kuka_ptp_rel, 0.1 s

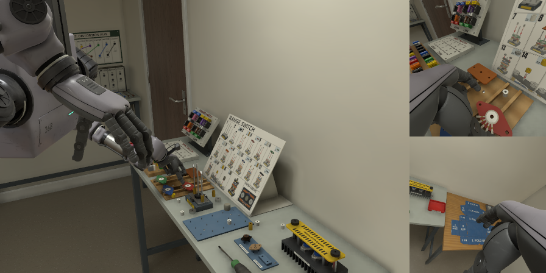R joints 33 99 135 -87 80 -135, 325 -310 514, 0 0 -100, 100 0 0, 96, tips 15 -12 123, 26 105 124, 5 106 125, -16 106 122, -40 102 103. L joints -41 43 106 -12 -62 144, 269 564 58, 44 2 -90, 15 -99 5, 52, tips 15 -1 124, 25 -93 125, 5 -44 74, -11 -40 66, -27 -38 59. Torso joints 683. Base. Camera 554 -887 752, -12 94 -33, 99 11 -4

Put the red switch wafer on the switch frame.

R: PTP_REL {A1 0.04, A2 -0.05, A3 -0.06, A4 -0.02, A5 0.08, A6 -0.07}
L: PTP_REL {A1 0.99, A2 -2.48, A3 -0.35, A4 -1.88, A5 -1.87, A6 1.39}
L: GRIP(53.8)
